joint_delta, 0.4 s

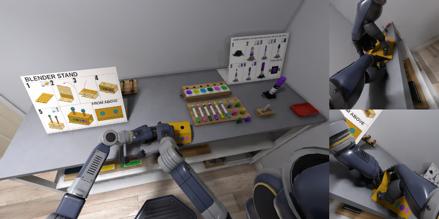R joints 11 -12 -44 110 -43 -55 41, 428 -58 44, 33 -2 -94, 94 -5 34, 44, tips 14 18 125, 14 111 121, 6 44 74, -10 40 66, -21 39 60. L joints 49 19 -75 83 71 -56 -72, 437 -10 -13, 15 -34 -93, -20 91 -36, 0, tips 27 -76 98, 21 -112 122, 5 -40 64, -13 -113 120, -21 -38 54. Torso joints 632. Base. Head -11 51. Camera 104 -14 648, 62 -12 -78, -18 -98 0

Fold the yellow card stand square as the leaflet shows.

R498492501494468525528501t500498501i500500500m500499499r500500500l500500500 L475521497499466496550500t500500500i501517506m500500500r500500499l500500500 T499 B500500500 E499500
